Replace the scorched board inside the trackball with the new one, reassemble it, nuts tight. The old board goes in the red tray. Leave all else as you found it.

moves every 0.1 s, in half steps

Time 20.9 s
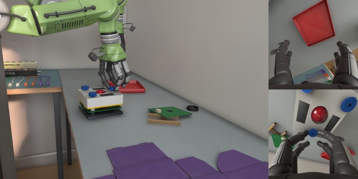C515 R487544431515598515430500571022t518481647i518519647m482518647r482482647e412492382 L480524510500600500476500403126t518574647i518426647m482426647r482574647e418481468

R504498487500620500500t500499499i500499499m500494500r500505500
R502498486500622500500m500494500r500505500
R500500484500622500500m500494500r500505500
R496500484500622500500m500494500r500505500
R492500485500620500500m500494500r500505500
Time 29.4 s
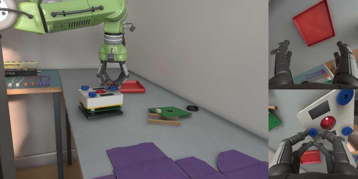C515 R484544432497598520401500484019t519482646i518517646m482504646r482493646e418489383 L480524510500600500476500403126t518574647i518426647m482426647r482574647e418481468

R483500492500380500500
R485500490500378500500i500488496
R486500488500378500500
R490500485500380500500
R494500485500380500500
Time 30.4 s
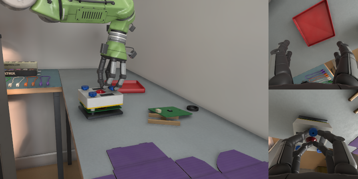C515 R481544425486598485572500430020t519483646i518519646m482505646r482493646e425476392 L480524510500600500476500403126t518574647i518426647m482426647r482574647e418481468

R498498498500496500500t500498500m500501500r500499500
R493498505500578500500t500497500i500501500m500502500r500498500e512494498 Le502502500
R491498511500614500500t500497500i500501500m500502500r500498500
R494498513500620500500t500495500i500505500m500508500r500492500
R496498513500622500500t500497500i500504500m500513500r500488500
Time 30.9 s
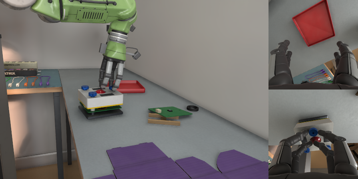C515 R480543427480598495525500403028t519478646i518522646m482509647r482489646e427476390 L480525510500600500476500403126t518574647i518426647m482426647r482574647e418481468

R498498512500622500500t499499500i500502500m500513500
R500500512500620500500t499502500i500499500
R504498512500620500500i500498500
R507498511500620500500t500501501
R509500507500622500500
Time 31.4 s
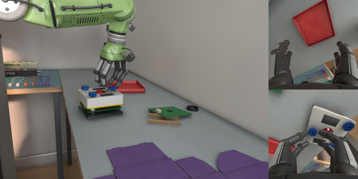C515 R481543431486598516424499435028t518478646i518523646m482521647r482479646e422485385 L480524510500600500476500403126t518574647i518426647m482426647r482574647e418481468

R513498504500622500500
R512498502500620500500
R512498500500620500500
R511500494500620500500t500505500i500497500m500496500r500503500
R511498493500620498500t500506500i500496500m500495500r500504500
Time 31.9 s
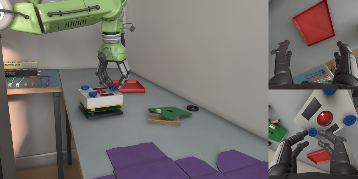C515 R486543432508598519408500539026t518479647i518522646m482521647r482479646e414491382 L480524510500600500476500403126t518574647i518426647m482426647r482574647e418481468

R509500491500622500500t500506500i500496500m500495500r500504500
R506500487500622500500t500500499i500496500m500495500r500504500
R502500488500620500500i500501500m500495500r500504500
R500500486500622500500m500495500r500504500
R500498484500622500500m500495500r500504500
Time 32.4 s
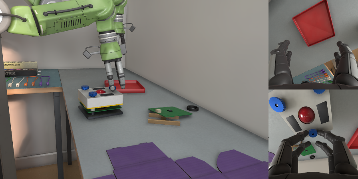C515 R488543428521598501493500600023t518480647i518520647m482513647r482485646e412492384 L480524510500600500476500403126t518574647i518426647m482426647r482574647e418481468

R496498484500622500500m500495500r500504500
R492498485500620500500m500495500r500504500
R488498487500620500500m500494500r500504500
R487498490500620500500r500504500
R485498492500620500500r500505500
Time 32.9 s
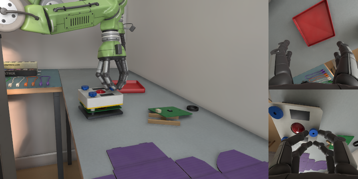C515 R486543424510598482586500550024t518481646i518521647m482506647r482491646e418490390 L480524510500600500476500403126t518574647i518426647m482426647r482574647e418481468

R487500494500592500500r500505500
R498500498500504500500t500501500i500497499m500496498r500502499
R506500501500420500500t500506498i500491497m500490495r500508496
R509500505500384498500t500509497i500486495m500484492r500513493
R509500507500380500500t500510497i500485495m500484492r500515493
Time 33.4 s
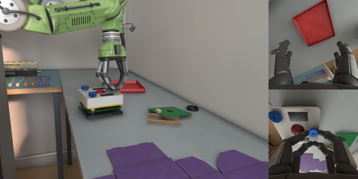C515 R487544424513598483580500560020t518483646i518519646m482504646r482493646e417490389 L480524510500600500476500403126t518574647i518426647m482426647r482574647e418481468

R507500511500378500500r500514493
R504500514502378500500
R500498514502380500500
R498500512500380500500
R494500513500380500500
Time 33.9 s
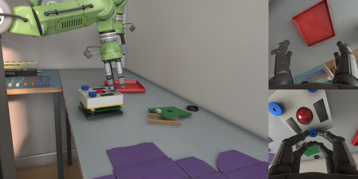C515 R488544428520598504483500598019t518483646i518518646m482504646r482493646e412492383 L480524510500600500476500403126t518574647i518426647m482426647r482574647e418481468

R490500513500378500500
R487500512500378500500
R485500508502380500500
R482500504502380500500
R482500502500380500500
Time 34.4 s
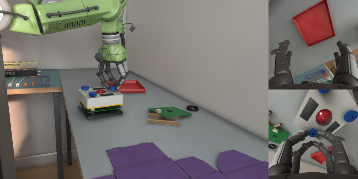C515 R485544432506598520404500528019t518482646i518517646m482504646r482493646e415491382 L480524510500600500476500403126t518574647i518426647m482426647r482574647e418481468

R482500500500378500500
R483500496500380500500
R483500492500380500500
R485500490500378500500
R486500488500378500500t500510496i500489496
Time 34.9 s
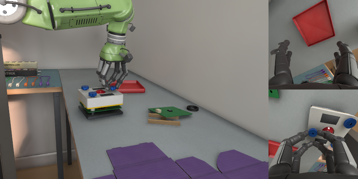C515 R481544431485598514432500427019t518482646i518517646m482504646r482493646e422485386 L480524510500600500476500403126t518574647i518426647m482426647r482574647e418481468

R490500485500380500500
R494500485500380500500
R496498484500378500500
R500498484500378500500
R504500483500378500500
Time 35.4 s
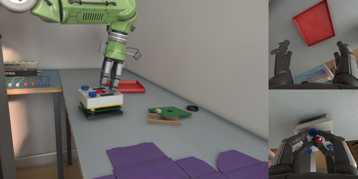C515 R480544426481598493535500406019t519483646i518518646m482504646r482493646e426477391 L480524510500600500476500403126t518574647i518426647m482426647r482574647e418481468

R506500485500378500500
R507498489500394500500
R503492494500438500500
R500488498
hold
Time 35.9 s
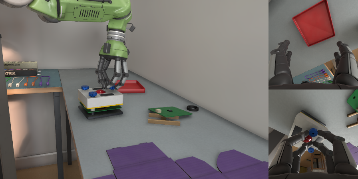C515 R482543424490598482588500453019t519483646i518518646m482504646r482493646e424474392 L480524510500600500476500403126t518574647i518426647m482426647r482574647e418481468

hold
hold
R498502498
R498506498
hold
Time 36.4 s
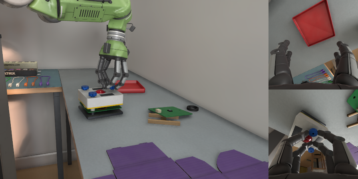C515 R482543424490598482588500453019t519483646i518518646m482504646r482493646e424475392 L480524510500600500476500403126t518574647i518426647m482426647r482574647e418481468

hold
hold
R498500498t500505498i500493498m500492496r500507497
Rt501500500i500499500m500499500r500501500
Rt500499500i500501500m500501500r500499500
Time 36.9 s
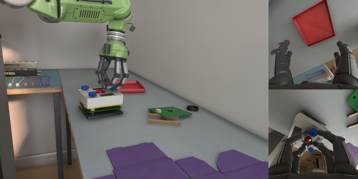C515 R482543424490598482588500452021t519482646i518519646m482504647r482492646e424475392 L480524510500600500476500403126t518574647i518426647m482426647r482574647e418481468

Rt500498500i500501500m500502500r500499500
Rt500498500i500502500r500498500
Rt500498500i500503500m500502500r500498500
Rt500495500i500505500m500509500r500490500
Rt500497500m500515500r500488500
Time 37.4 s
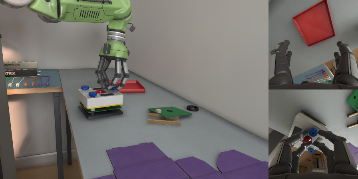C515 R482543424490598482588500452028t519478646i518523646m482509647r482488647e424475392 L480524510500600500476500403126t518574647i518426647m482426647r482574647e418481468

Rt500499500i500501500
Rt500502500i500498500
hold
hold
R494500501500526500500m500501500
